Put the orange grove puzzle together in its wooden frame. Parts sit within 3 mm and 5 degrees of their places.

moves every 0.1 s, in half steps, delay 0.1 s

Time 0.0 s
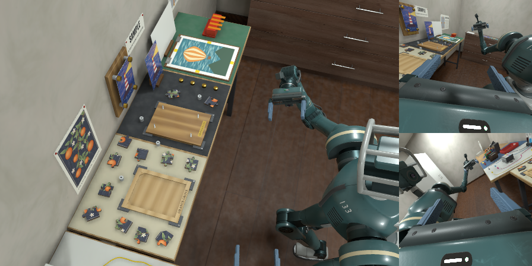C555 R583778458481507402409537520110e633836504 L547789341510507599599504490110e595838280

hold
R500496500 L500496500
R500488500e500488500 L500488500e500488500
R500478500e502478499 L500478500e502476499
R500468500e502468499 L500468500e502466499
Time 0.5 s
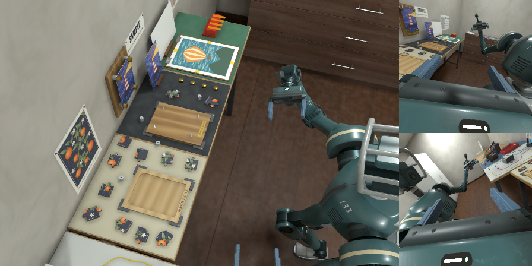C555 R583775458481507402409537520110e633835504 L547787341510506599599504490110e594837280

R500458500e498460501 L500458500e498460501
R500450500e497452504 L500450500e496454500
R500452500e499452503 L500452500e497454499
R500456500e499456503 L500456500e499456498
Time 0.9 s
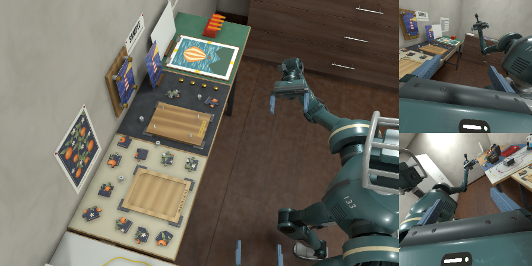C555 R583767458481507402409537520110e633826504 L547778341510507599599504490110e594828280

R500458500e498460501 L500458500e498460501
R500462500e500462500 L500462500e501462502
R500462500e502462499 L500462500e500460500
R500460500e500462500 L500460500e500460500
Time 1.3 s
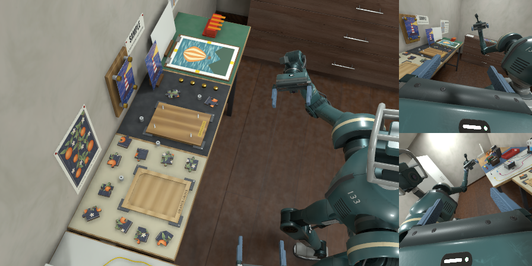C555 R583756458481507402409537520110e633817504 L547768341510507599599504490110e594819280

R500462500e499462498 L500462500e500460500
R500462500e500462500 L500462500e500462500
R500464500e502462499 L500464500e500462500
R500464500e502462499 L500464500e501462502
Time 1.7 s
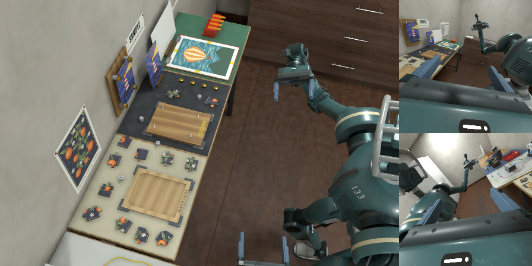C555 R583749458481507402409537520110e633808504 L547760341510507599599504490110e594810280

R500458500e500460500 L500460500e500460500
R500460500e500462500 L500462500e500462500
R500462500e500462500 L500460500e500460500
R500464500e499462498 L500462500e500462500
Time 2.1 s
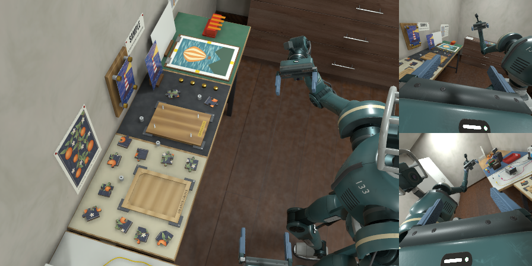C555 R583739458481507402409537520110e633799504 L547750341510507599599504490110e594801280

R500462500e500462500 L500462500e500462500
R500464500e501464497 L500466500e503464501
R500472500e504470494 L500472500e507466501
R500486500e504482494 L500484500e504480500
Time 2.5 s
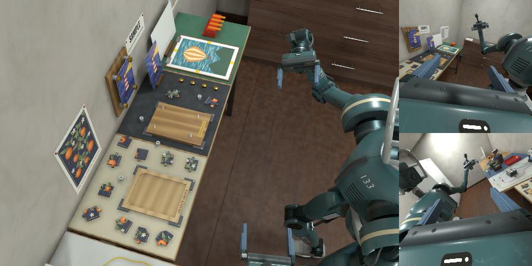C555 R583731458481507402409537520110e633791504 L547742341510507599599504490110e594793280

hold
hold
hold
hold
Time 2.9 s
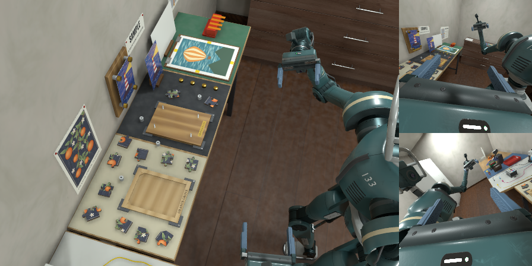C555 R583730458481507402409537520110e633789503 L547741341510507599599504490110e595790280

hold
B502500499
B508501497
B518501495
B529502491
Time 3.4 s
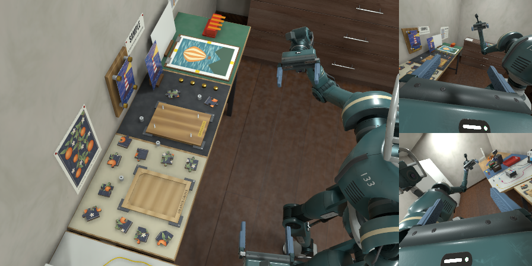C555 R582730459481507402409537520110e632789504 L545740341510507599599504490110e593790280

B539502488
B547503485
B554503483
B560503481
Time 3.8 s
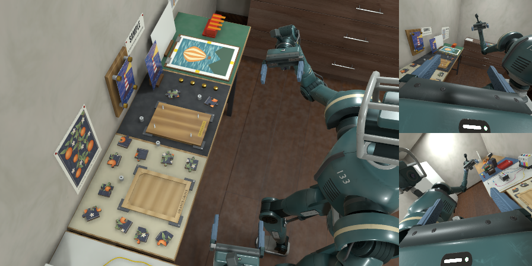C555 R566730462477507403410537524110e621789505 L525741347514507599599504486110e573790283

B563503480
B565503479
L500500500 B565503479
B564503480
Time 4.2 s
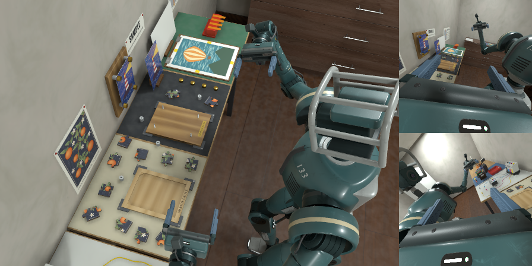C555 R543730469471507405412537529110e600789508 L494741356520507598598504479110e539790290

B560503481
B553503483
B546503485
B540503487
